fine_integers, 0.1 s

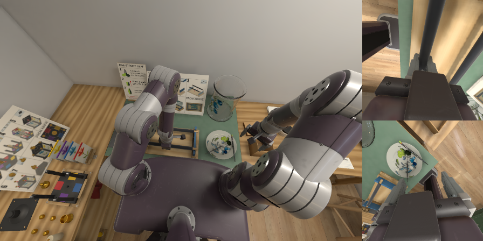R 289 -320 252, 0 0 -100, -64 -77 0, 94. L 280 113 80, -1 2 -100, 100 -2 -1, 21. Base. Head 6 60. Camera 8 6 894, 49 5 -87, 10 -100 0
28943,-32022,25199,-29523,10696,-21,9400,28031,11348,7961,-22301,-21858,-164,2119,0,0,0,992,10500

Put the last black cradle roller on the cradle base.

28976,-32027,25168,-29533,10699,-21,9400,28057,11086,7192,-22311,-21860,-175,0,-1,0,0,987,10483
